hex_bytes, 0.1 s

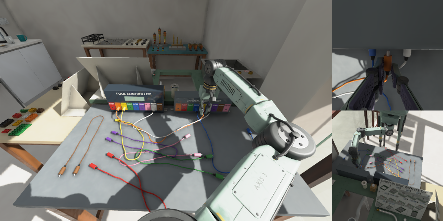R 211 448 551, 0 100 3, 100 0 -2, 13. Base. Camera 517, 0 63 78, 100 0 0

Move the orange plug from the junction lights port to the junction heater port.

7D97087B28017F17F4FF9800800800
